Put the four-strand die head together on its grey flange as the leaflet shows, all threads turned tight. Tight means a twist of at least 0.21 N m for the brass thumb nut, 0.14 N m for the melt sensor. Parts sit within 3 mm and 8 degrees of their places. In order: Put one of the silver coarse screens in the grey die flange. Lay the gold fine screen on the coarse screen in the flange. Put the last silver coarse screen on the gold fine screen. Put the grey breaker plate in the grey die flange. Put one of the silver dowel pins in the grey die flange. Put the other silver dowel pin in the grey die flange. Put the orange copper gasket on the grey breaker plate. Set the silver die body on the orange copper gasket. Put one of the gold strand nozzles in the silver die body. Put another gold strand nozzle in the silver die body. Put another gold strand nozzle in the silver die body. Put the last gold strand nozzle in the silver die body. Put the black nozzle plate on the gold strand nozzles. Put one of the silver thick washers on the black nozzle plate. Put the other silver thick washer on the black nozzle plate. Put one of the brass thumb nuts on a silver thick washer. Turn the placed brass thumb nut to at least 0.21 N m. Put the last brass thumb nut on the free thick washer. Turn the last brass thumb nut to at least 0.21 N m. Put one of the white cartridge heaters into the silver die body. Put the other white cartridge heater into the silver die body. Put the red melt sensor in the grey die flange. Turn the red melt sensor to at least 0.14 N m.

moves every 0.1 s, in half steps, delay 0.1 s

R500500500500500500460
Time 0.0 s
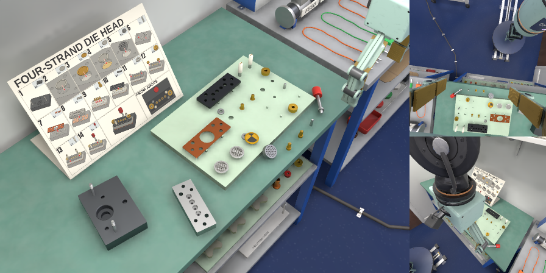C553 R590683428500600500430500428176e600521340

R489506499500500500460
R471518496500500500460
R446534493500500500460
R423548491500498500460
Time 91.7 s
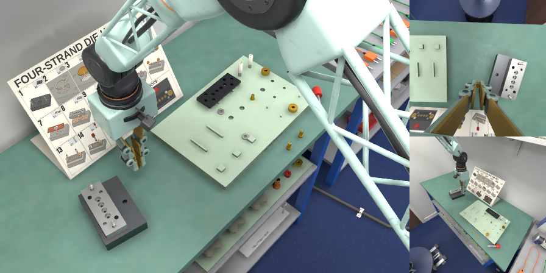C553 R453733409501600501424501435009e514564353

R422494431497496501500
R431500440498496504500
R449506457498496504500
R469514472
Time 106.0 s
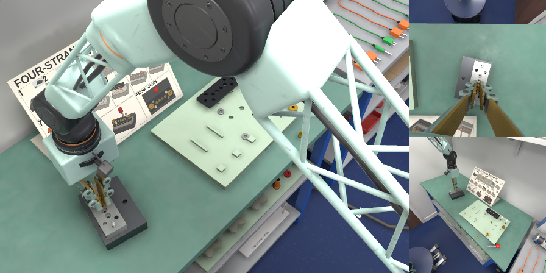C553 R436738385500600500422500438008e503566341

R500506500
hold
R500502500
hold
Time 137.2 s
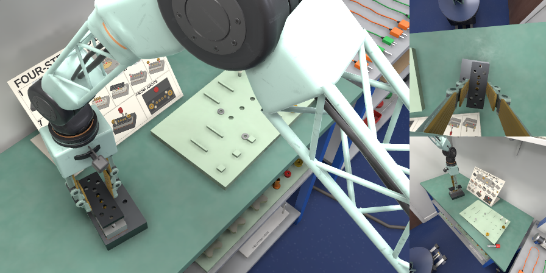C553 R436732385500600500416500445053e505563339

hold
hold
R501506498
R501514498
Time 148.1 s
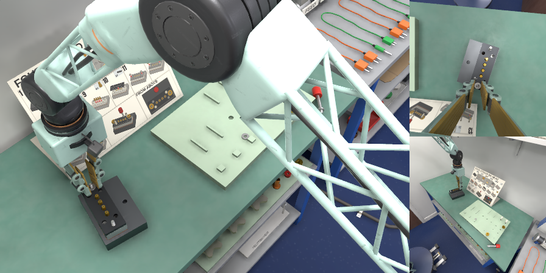C553 R428739397500600500427500432019e499574347

hold
hold
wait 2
R502482501
R507462503
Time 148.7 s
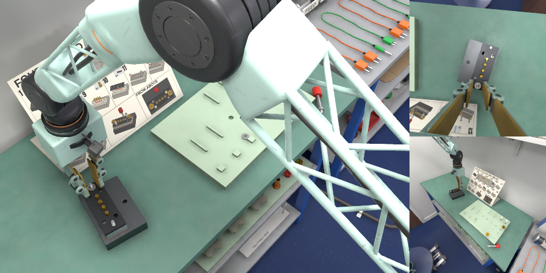C553 R428739397500600500427500432030e499574347

R526450514
R548458524500498500500
R573476538498496499500
R589490546498494499504
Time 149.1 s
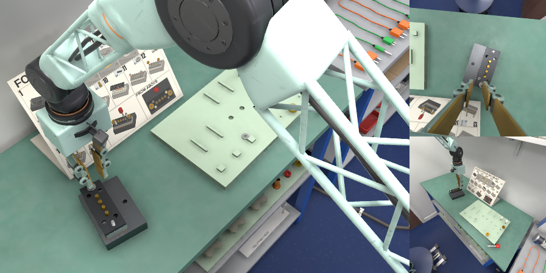C553 R433731400500600501427500431030e505568347

R597504552
R597510552499496497500
R599512552501494498500
R600514551501494498500
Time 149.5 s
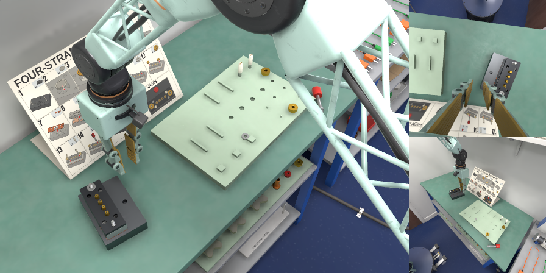C553 R452731410499600500430499429034e516563354

R598512550501496498500
R597512552500496496500
R597512552500494496500
R597512552502494496500
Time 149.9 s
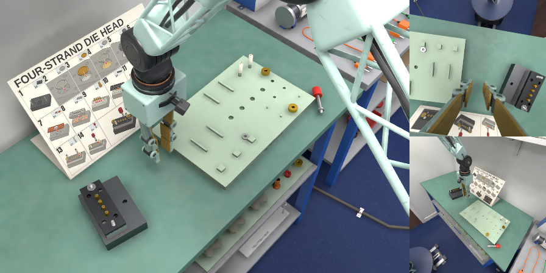C553 R473734420499600500433499426034e526561362

R598512550501496498500
R598514550501496498500
R598514550502494496500
R596512549502494496500
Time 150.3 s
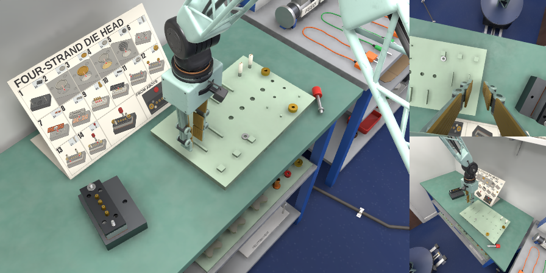C553 R493736431499600499436499424034e538560370

R597512552
R597514552501496498500
R586516544501496498500
R570518534502496496500
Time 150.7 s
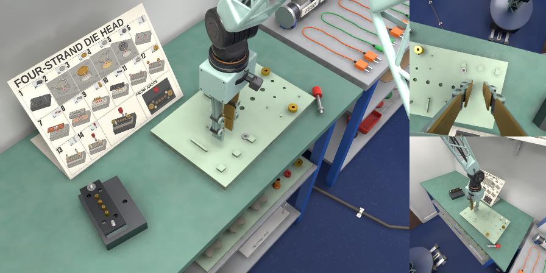C553 R513739441499600499438499421034e549561378

R546520524
R529522513
R515518507
R505514503
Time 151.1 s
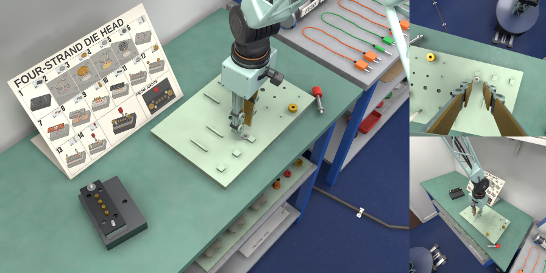C553 R524743447499600499440499420034e555563383

hold
R500504500
hold
hold
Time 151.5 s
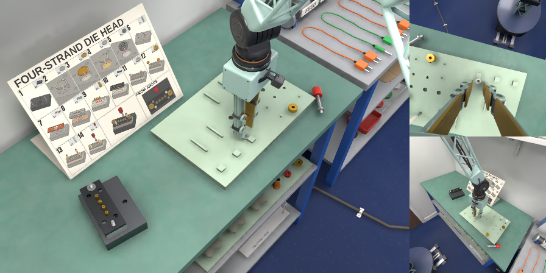C553 R525745447500600500440500420034e555565384

hold
R500514500
R500528500
R500532500
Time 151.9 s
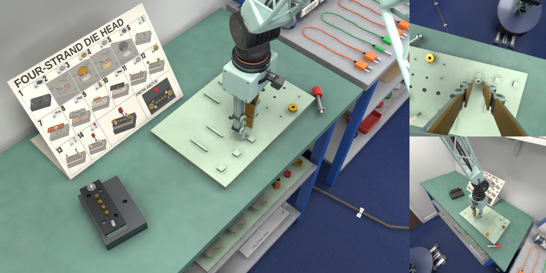C553 R525747447501600500440500420034e554565385

R500522500
R500512500
R500508500
R500504500
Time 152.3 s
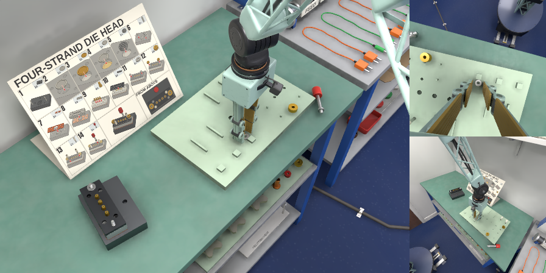C553 R525751447501600500440500420034e553569387

hold
hold
R500500500500498500466
hold
hold
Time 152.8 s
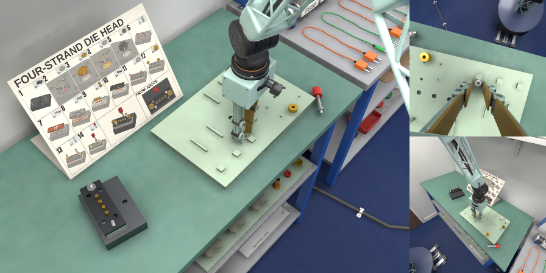C553 R525751447501600500440500420034e553569387

hold
hold
hold
hold
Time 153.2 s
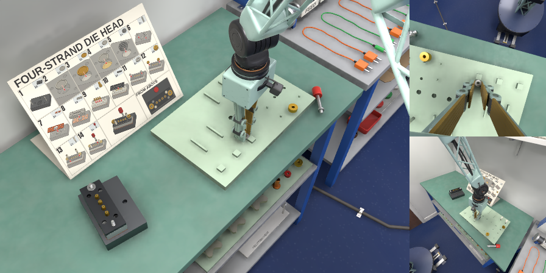C553 R525751447501600500440500420020e553569387

hold
R498482499
R497468497
R483460484500502500500
R466470469
R441476451500504500500
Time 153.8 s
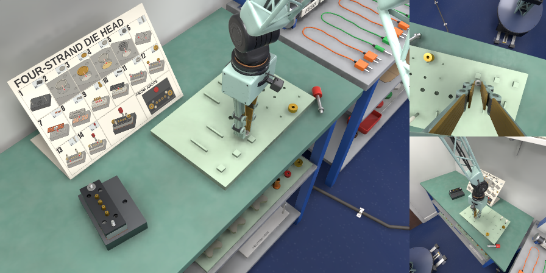C553 R524746446500600500440500420020e553565384

R427478438500504500500
R419484427498504499500
R416484424497504501500
R416482424497506501500
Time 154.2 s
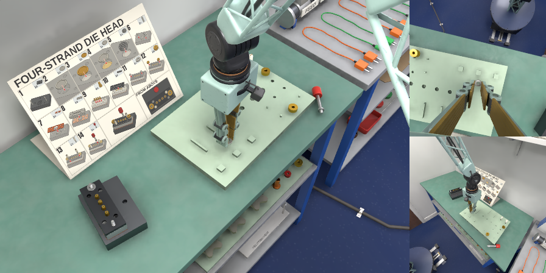C553 R510742434501600501438502422020e545560375

R416482424497506503500
R418484425497504503500
R417482427497504503500
R415482426497506501500
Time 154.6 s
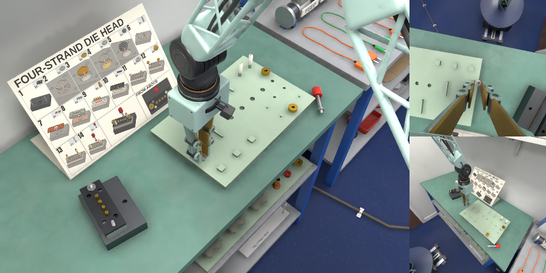C553 R493738418501600501435502424020e534557364

R415482426497506501500
R416484424497506503500
R418482425497504503500
R417482427497504503500
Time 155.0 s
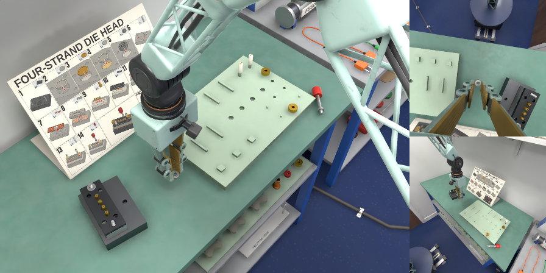C553 R476734403501600501432502427020e525555353

R417484427497504501500
R418484425499506502500
R417484427498506504500
R424488432
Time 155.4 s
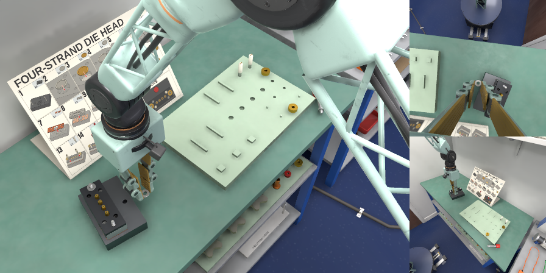C553 R459731388501600501429502429020e516554342

R436494442497504503500
R455504459
R470510475
R485516489
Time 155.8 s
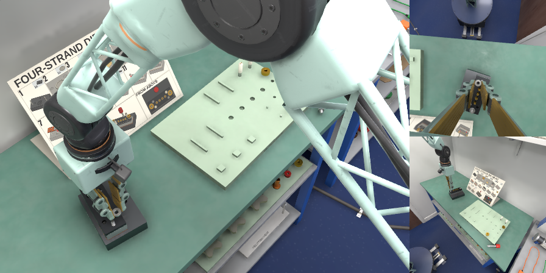C553 R445729375501600501427501432020e509555333

R494512495
R498508499
R500504500
hold
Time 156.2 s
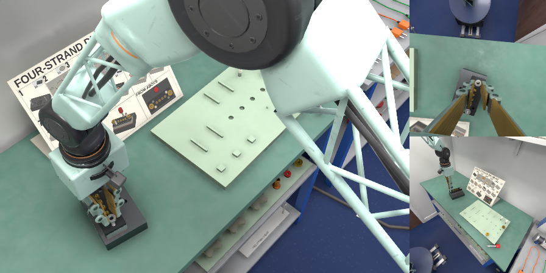C553 R443732374500600500427500432020e508557334

hold
hold
R500510500
R500520500
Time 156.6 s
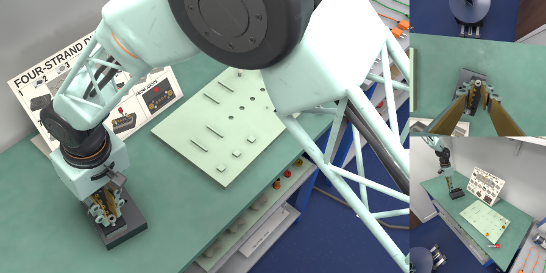C553 R443732374500600500427500432020e508557334

R500524500
R500518500
R500516500
R500518500
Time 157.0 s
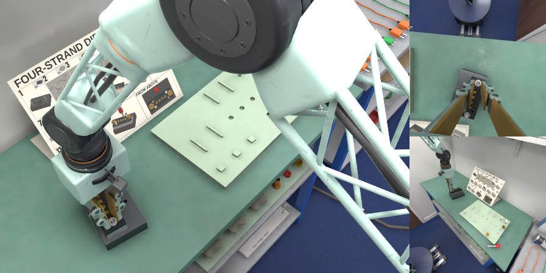C553 R443736374500600500427500432020e506559335

R500516500
R501510498
R500504500
hold
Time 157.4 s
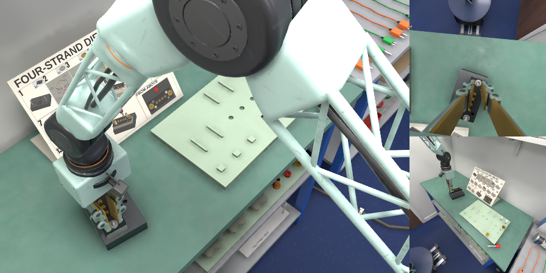C553 R443739374500600500427500432020e505561336

hold
R500500500501500498510
R500500500501500498509
R500500500500500500500
hold
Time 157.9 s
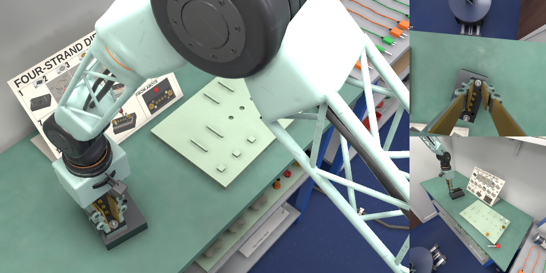C553 R443739374501600500427501431029e504561335

hold
hold
R502480501
R508460506
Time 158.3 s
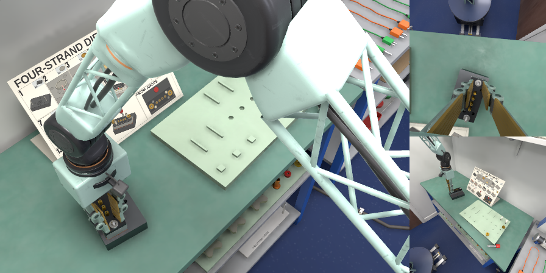C553 R443739374500600500427500432029e504561336

R528448522
R550458540500498500500
R570474559
R585486568498496499511
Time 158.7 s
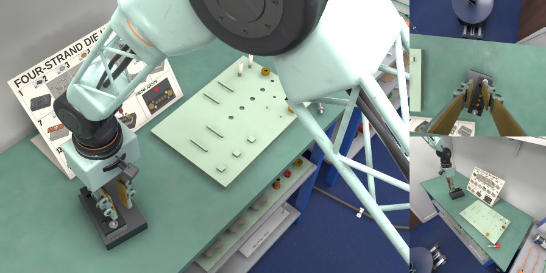C553 R450730379500600501428500431029e511555336

R590500572499496497500
R591504575501496498500
R589508574501496498500
R592510573501496498500
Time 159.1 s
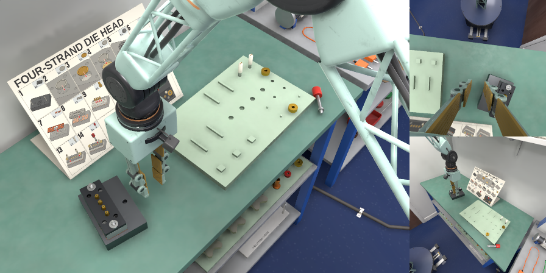C553 R468729394499600500430499429040e522552345

R592508573
R592508573503496497500
R591508575
R590508572502496496500
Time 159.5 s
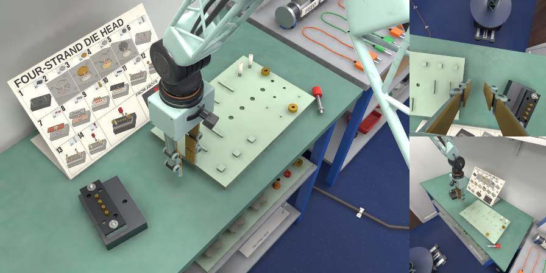C553 R487731409499600500432499427040e533551355

R592508573502496496500
R592508573502496496500
R589508574
R589508574503496497500
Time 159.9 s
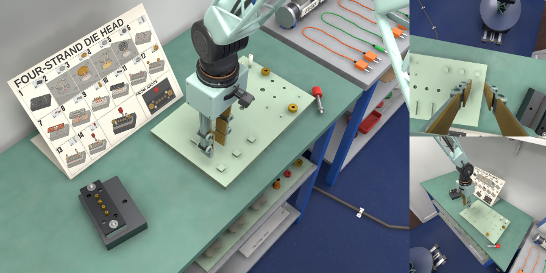C553 R506733424499600499434499425040e544553366

R590508572
R590508572503496497500
R589508574
R591508575501496498500
